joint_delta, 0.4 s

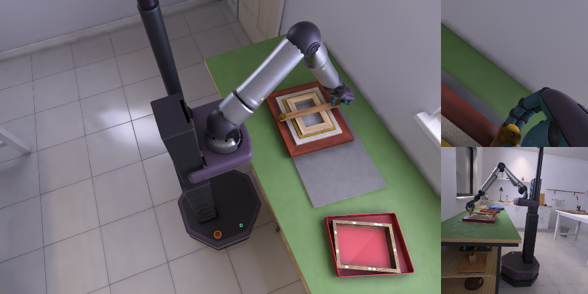R joints -11 53 -6 92 5 -2 4, 652 76 914, 0 1 -100, 100 0 0, 21, tips 14 27 124, 24 63 125, 7 64 125, -10 43 56, -22 42 51. Torso joints 784. Base. Camera -83 -459 1989, 12 43 -90, 94 -35 -4

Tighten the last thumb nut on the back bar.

R246574210477687601713485t504524492i498487496m499484493r500499500l500500500 B500500500
